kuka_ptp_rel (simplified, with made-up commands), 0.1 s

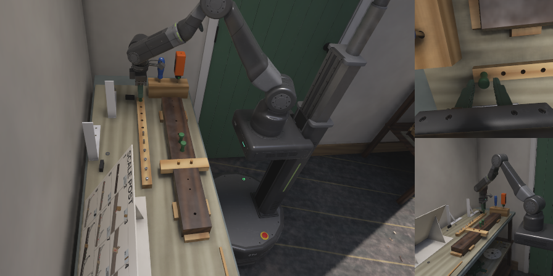R joints 18 53 73 0 54 -17, 589 -236 84, 0 0 -100, 0 100 0, 34. Torso joints 522. Base. Camera 645 829 871, -27 -67 -69, -96 21 17

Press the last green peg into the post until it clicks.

; hold
